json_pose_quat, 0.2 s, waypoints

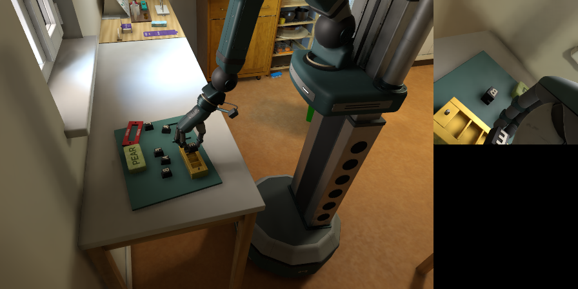R 513 141 878, 0 1 -100, 97 25 0, 20, tips 15 26 124, 21 60 126, 4 61 126. Camera 542 796 1479, -12 -73 -67, -99 14 3
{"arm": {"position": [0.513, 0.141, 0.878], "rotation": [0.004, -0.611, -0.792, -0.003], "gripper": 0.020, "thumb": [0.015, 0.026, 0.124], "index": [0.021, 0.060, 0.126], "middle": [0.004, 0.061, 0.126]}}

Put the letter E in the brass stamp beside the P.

{"arm": {"position": [0.515, 0.142, 0.875], "rotation": [0.005, -0.610, -0.793, -0.003], "gripper": 0.005, "thumb": [0.016, 0.040, 0.121], "index": [0.021, 0.051, 0.123], "middle": [0.004, 0.057, 0.124]}}
